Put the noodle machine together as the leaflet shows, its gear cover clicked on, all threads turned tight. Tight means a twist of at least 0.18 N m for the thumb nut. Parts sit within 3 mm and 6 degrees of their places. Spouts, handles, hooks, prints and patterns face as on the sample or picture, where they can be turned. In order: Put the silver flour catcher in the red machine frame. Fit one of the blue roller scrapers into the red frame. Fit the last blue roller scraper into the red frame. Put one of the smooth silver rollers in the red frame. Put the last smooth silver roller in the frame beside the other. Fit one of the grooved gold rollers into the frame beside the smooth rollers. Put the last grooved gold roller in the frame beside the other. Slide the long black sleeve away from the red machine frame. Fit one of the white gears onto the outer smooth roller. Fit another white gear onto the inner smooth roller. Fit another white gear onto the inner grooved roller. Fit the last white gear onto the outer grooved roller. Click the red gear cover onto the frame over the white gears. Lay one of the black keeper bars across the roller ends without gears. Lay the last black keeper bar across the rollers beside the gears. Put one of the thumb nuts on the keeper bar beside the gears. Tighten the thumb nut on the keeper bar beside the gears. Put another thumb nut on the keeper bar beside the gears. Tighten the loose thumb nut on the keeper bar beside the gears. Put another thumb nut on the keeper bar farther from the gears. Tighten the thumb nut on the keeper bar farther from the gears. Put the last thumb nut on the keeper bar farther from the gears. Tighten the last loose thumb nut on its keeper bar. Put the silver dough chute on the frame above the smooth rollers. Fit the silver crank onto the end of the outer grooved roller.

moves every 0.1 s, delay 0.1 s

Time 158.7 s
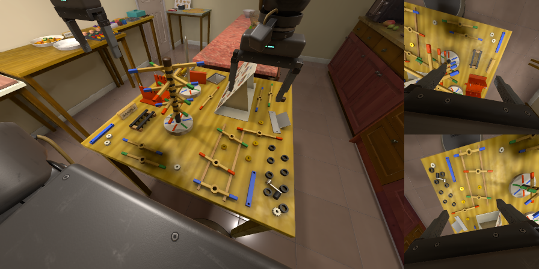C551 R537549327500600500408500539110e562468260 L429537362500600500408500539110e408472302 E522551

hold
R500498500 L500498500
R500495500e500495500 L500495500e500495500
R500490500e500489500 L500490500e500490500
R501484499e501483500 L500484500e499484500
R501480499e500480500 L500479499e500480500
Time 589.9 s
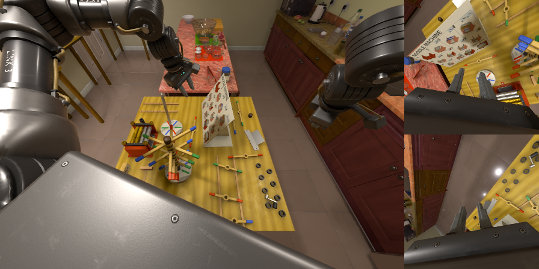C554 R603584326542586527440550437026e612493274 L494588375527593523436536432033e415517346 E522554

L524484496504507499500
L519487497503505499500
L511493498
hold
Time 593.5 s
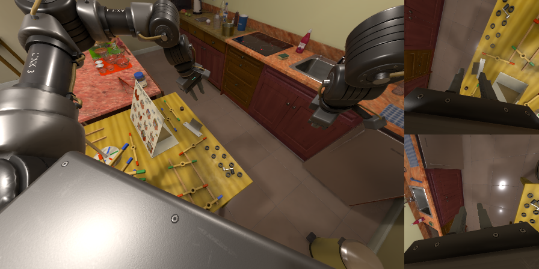C554 R603584326543586527440550437026e612493273 L500602378528595515430531435047e423525351 E522554

L496560512491499502500
L495560512491499502500
L496560512491499502500e519532508
L496560512491499502500
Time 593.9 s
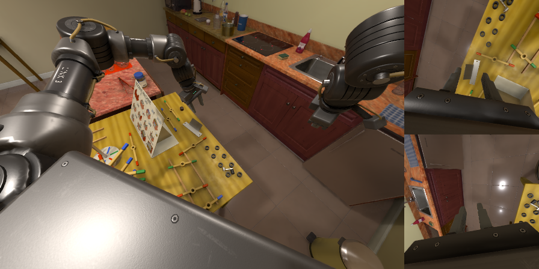C554 R603585326543586527440550437026e612493274 L499626383525597503430520431047e429539355 E522554

L496561512491499503500
L496561512491500503500
L498557510492500502500
L497553508493499502500
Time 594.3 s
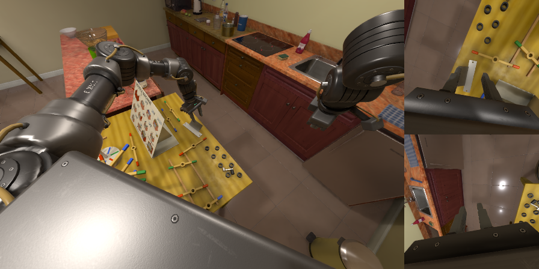C554 R603586326543586527440550437026e612494274 L497650387521597491430509429047e441554356 E522554

L498546506494499502500
L499539504494499502500
L500531502496500501500
L501525500498500501500
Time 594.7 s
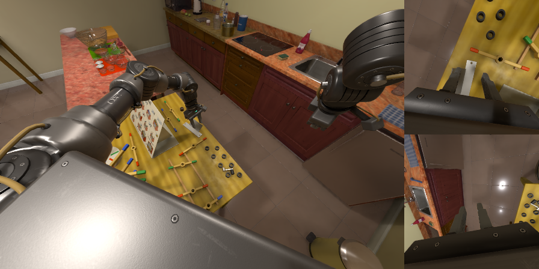C554 R603586326543586527440550437026e612494274 L497666389519597483430501428047e455567354 E522554

L500514500
hold
hold
L500499500500500500500
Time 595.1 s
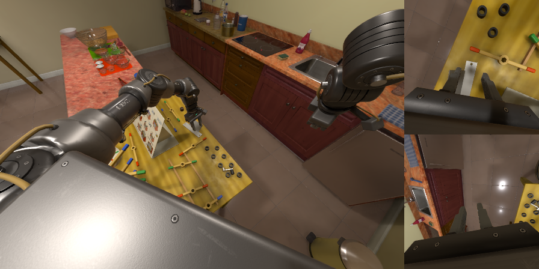C554 R603586326542586527440550437026e612494274 L497670389519597482430500428047e457570353 E522554

hold
hold
hold
L500503499502500503500
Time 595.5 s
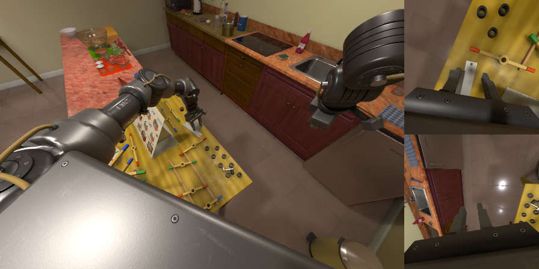C554 R603586326542586527440550437026e612494274 L497670389519597482430500428047e457570353 E522554

L500507499505500506500
L501511498508500509500
L502513499510500510500
L502517499510500510500
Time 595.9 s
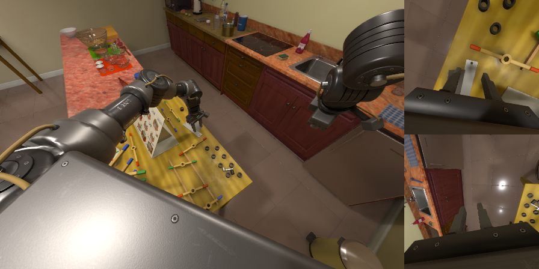C554 R603586326543586527440550437026e612494274 L497673389509599491430500428047e460570353 E522554

L502521499509500510500
L501525499506500507500
L500527499
L499525500
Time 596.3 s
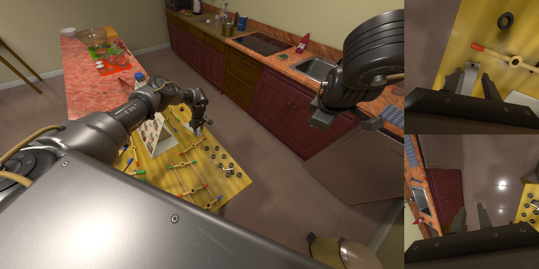C554 R603586326542586527440550437026e612494274 L498682389500600500430499428047e466576350 E522554

L500520500
L500511500
hold
hold
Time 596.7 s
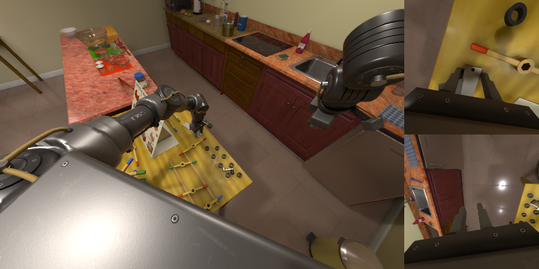C554 R603586326543586527440550437026e612494274 L498688389500600500430499428047e469581347 E522554

hold
hold
L500500500500500500460
L500500500500500500460
L500500500500500500460
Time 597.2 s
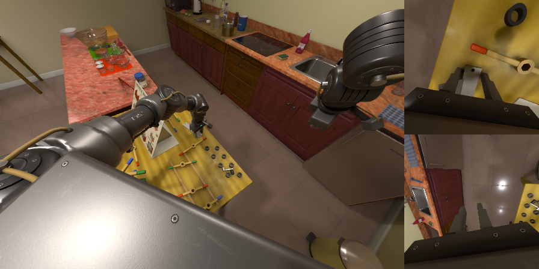C554 R603586326543586527440550437026e612494274 L498688389500600500430500428038e469581347 E522554

L500500500500500500490
L500494500500500500490
L500482499500500500490
L500467499501500499500
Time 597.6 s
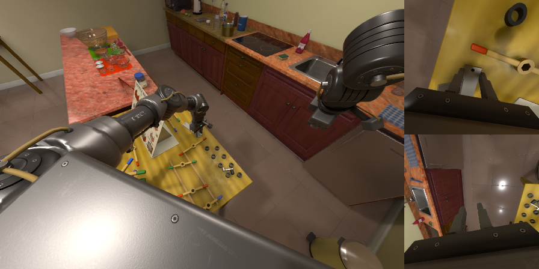C554 R603586326542586527440550437026e612494274 L498687388500600499430499428035e468579348 E522554

L500454498503500497500
L501446496504501495500
L502441494504501495500
L502440492504501495500
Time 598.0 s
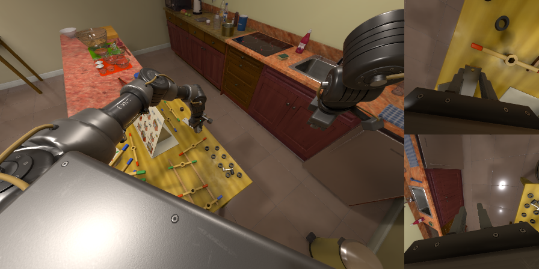C554 R603586326542586527440549437026e612494274 L498669388504600504430506429035e453562355 E522554

L502440491504501495500
L502440491504502495500
L503441491504502495500
L502442490504501495500
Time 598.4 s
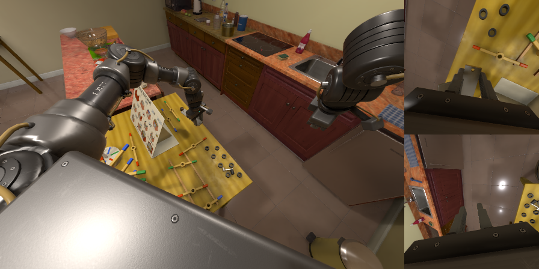C554 R603586326542586527440549437026e612494274 L499646384511599509429514431035e440547356 E522554

L503442490504501495500
L502442490504501496500
L503441491505502496500
L503441490505502495500
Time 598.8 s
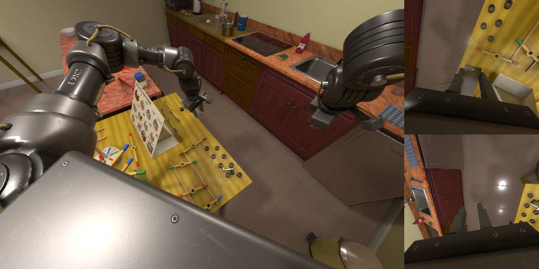C554 R603586326542586527440549437026e612494274 L500626381517598514430522432035e433537355 E522554

L503441490505501495500
L502443491504501495500
L502446491504501496500
L502452492503501497500
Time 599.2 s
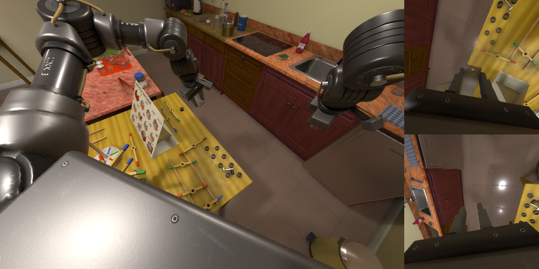C554 R603586326542586527440550437026e612494274 L501601377525595521430532436035e424523351 E522554

L502459493503501497500
L502467495503501497500
L501474496
L501482497501501499500
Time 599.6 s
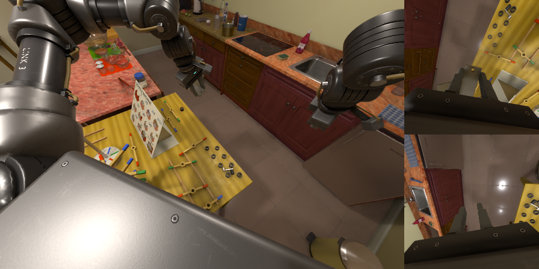C554 R603586326542586527440550437026e612494274 L501586375529593524431538438035e421516348 E522554

L501491498
hold
L500499500501500500500
hold
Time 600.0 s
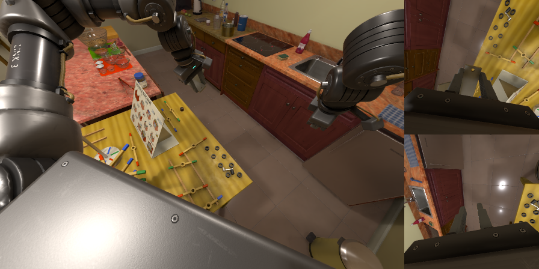C554 R603586326543586527440550437026e612494274 L502583374530592524431538439035e421515348 E522554

hold
hold
B500500507
L500500500 B500500521
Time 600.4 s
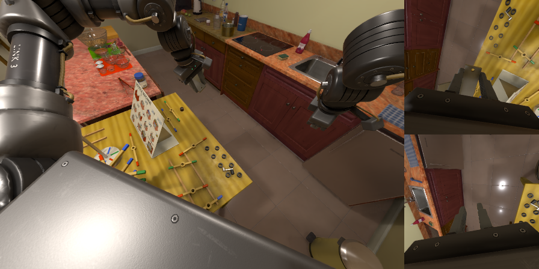C554 R603586326543586527440550437026e612494274 L502583374530592525431539439035e421515347 E522554

R499500501 L499500500 B500500537
B500500551
L495500501 B500500562
R496499501 B500500570
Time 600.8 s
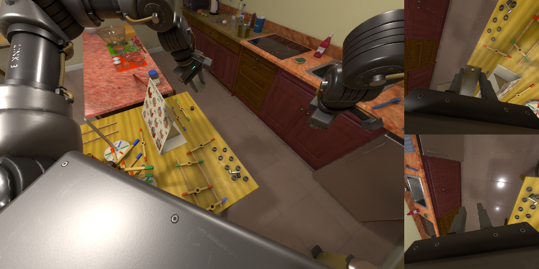C554 R603586327542586527440549437026e612494272 L501583374529592525431539439035e423515349 E522554

L497499499500499500500 B500500575
R499499499 B500500576
B500500574
L501499499 B500500570
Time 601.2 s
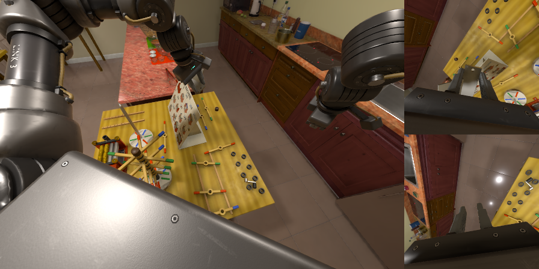C554 R603586327542586527440549437026e612494274 L501583374529592525432539438035e421515347 E522554

B500500561
B500500551
R501500499 B500500538
R503500498 L503499499e501496499 B500500524
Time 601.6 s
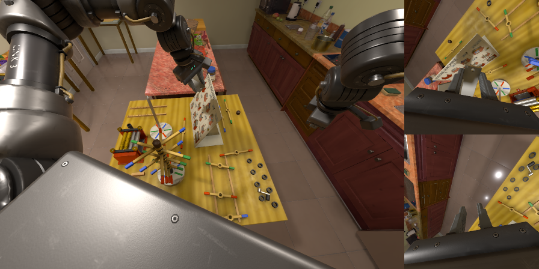C554 R603585327543586527440550437026e612494274 L501583374530592525432539438035e421515347 E522554

hold
R504500498 L505499499
R503501498
hold
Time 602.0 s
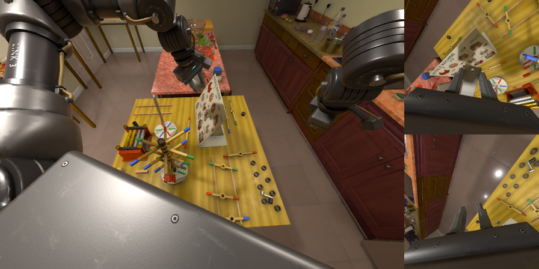C554 R603586327543586527440550437026e612494275 L502583374529592525431539438035e421514347 E522554

R499500500
hold
hold
L500499499
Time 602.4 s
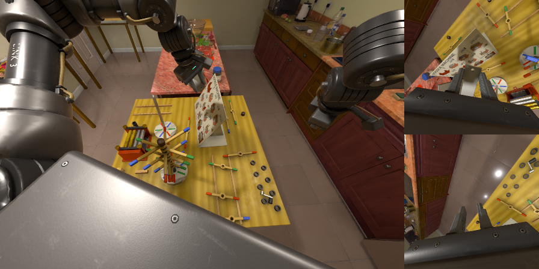C554 R603586326543586527440550437026e612494274 L502583374529592525432539438035e422514347 E522554

hold
hold
hold
L492502499497492498500
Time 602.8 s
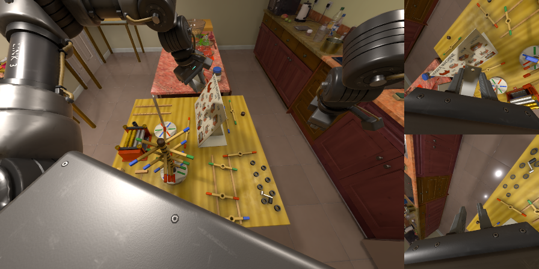C554 R603586326542586527440550437026e612494274 L502583374529592525431539438035e421514347 E522554

L483505498494483496500
L474508496490472494500
L468509495488466493500
L465510495487461493500e473503491
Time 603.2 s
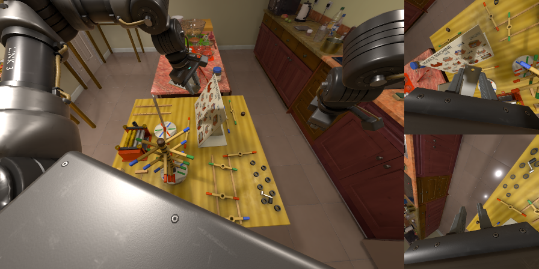C554 R603586326542586527440549437026e612494274 L495585373528593524452535420035e417516347 E522554

L464511495487460493500e472501489
L464511495487459493500e471502488
L463511494486459493500
L463511495487459493500
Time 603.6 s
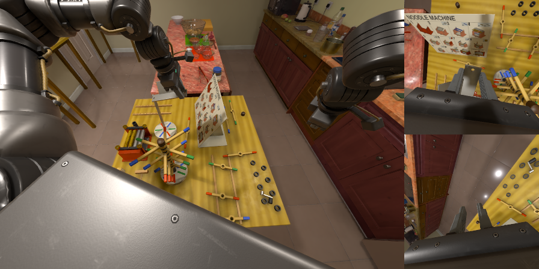C554 R603586326542586527440550437026e612494274 L481589371526594522504521402035e406518343 E522554

L463511495487459494500
L464511496488459494500e475504486
L464511495488458495500e476502485
L464511495489458495500e475505484
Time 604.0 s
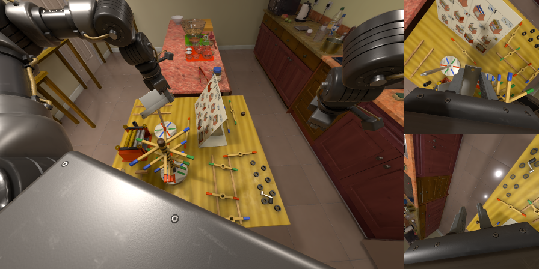C554 R603586326543586527440550437026e612494274 L465595370523596518563500422035e393522336 E522554

L464511494489458495500e476512485
L464510495489458495500e476513485
L463511495489458495500e476514484
L463511495490458496500e478513484
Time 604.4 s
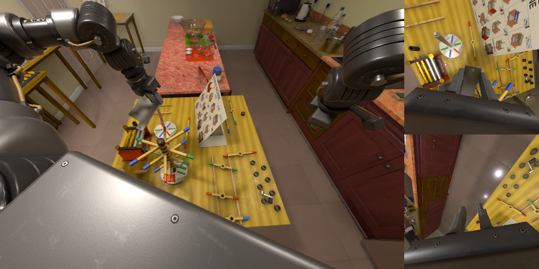C554 R603586327542586527440550437026e612494274 L451599368520597516594486468035e383527331 E522554

L462512495490457497500e478512483
L464511495490457497500e480509483
L465510495491458497500e482508483
L465510495491458497500e482511483
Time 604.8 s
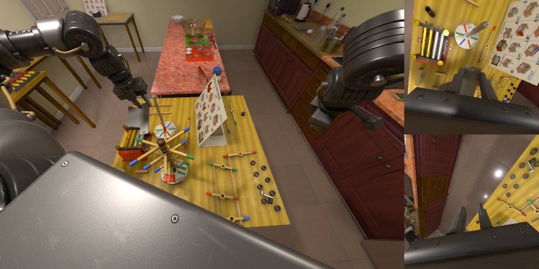C554 R603586326542586527440550437026e612494274 L437603366516598514595481526035e375531324 E522554

L464511495491457497500e483512483
L463513494491457497500
L464514494492457497500
L465515494493457498500
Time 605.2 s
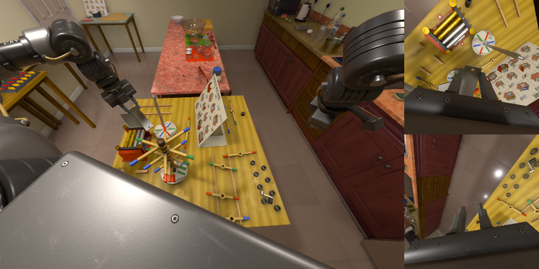C554 R603586326542586527440550437026e612494274 L423608364513598511564483575035e369537317 E522554

L466516494493457498500
L467518492493456499500
L469519492493457499500
L471522491494457499500
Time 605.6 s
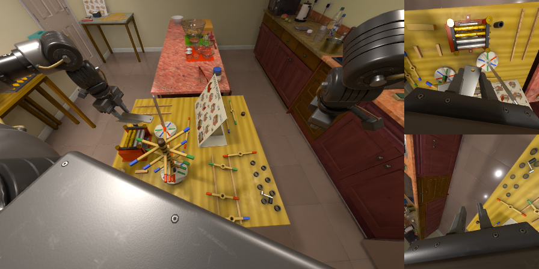C554 R603586326542586527440550437026e612494274 L410615362509599509511490599035e364543311 E522554

L474525491494457499500
L479529489495457499500
L486531489495457500500
L492534488495456500500
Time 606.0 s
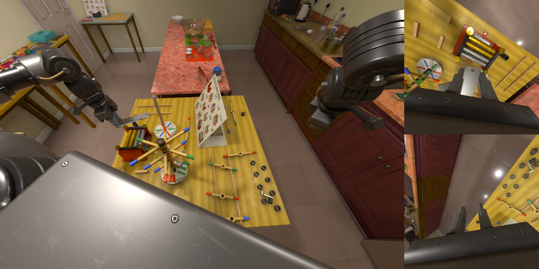C554 R603586326543586527440550437026e612494274 L401626358506600506455497589035e362547307 E522554

L498535489496456500500
L501535489497457500500
L501536489497457501500
L501535491497458501500
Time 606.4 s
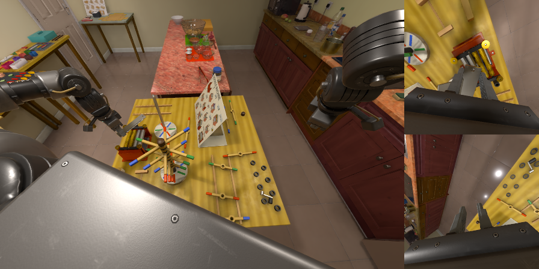C554 R603586326542586527440550437026e612494274 L400640354502600503413500550035e362549309 E522554

L500533492497460501500
L500528495498465501500
L500525497499471501500
L501522498500481500500
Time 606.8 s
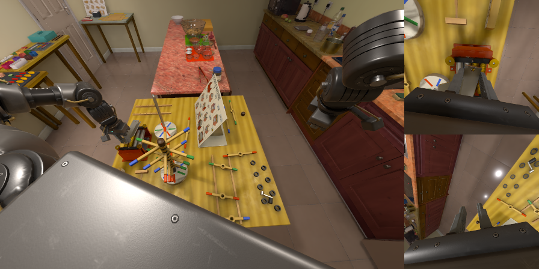C554 R603586326543586527440550437026e612494274 L400651352500600500400500508035e365550313 E522554

L501521499500490500500e505508505
L500513499501496500500
hold
hold
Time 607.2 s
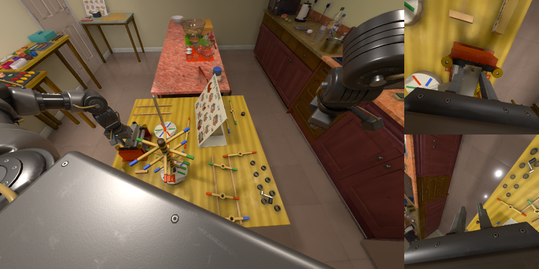C554 R603586326543586527440550437026e612494274 L401658351499600500400499494035e367553315 E522554

L500499500
hold
L500501500
L499503500499501499500
L498505500499502499500
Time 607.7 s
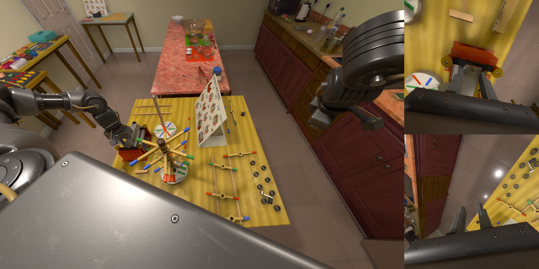C554 R603586326543586527440550437026e612494274 L400658351499600500400499494035e367553316 E522554

L499505500
L500505500
L501506499
L500506499
